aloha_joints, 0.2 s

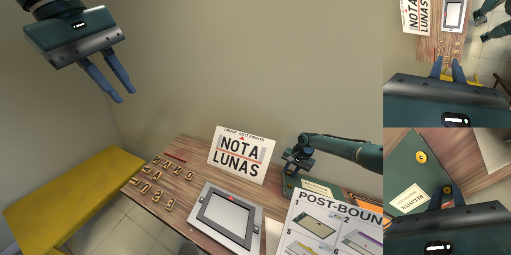R joints 83 49 -117 45 111 -64 44, 533 -504 51, 0 0 -100, 78 63 0, 25. L joints 142 46 -100 102 -47 88 -68, 379 133 513, 16 -33 -93, -75 57 -33, 24. Torso joints 442. Base. Camera 119 -2 591, 84 -2 -54, -2 -100 0
[2.475, 0.797, -1.738, 1.783, -0.819, 1.530, -1.183, 0.21, 1.454, 0.853, -2.050, 0.790, 1.942, -1.122, 0.761, 0.23, 0.442, 0.000, 0.000, 0.000]

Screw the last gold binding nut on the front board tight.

[2.474, 0.798, -1.739, 1.784, -0.820, 1.529, -1.183, 0.21, 1.456, 0.848, -2.062, 0.782, 1.954, -1.121, 0.324, 0.23, 0.443, 0.000, 0.000, 0.000]
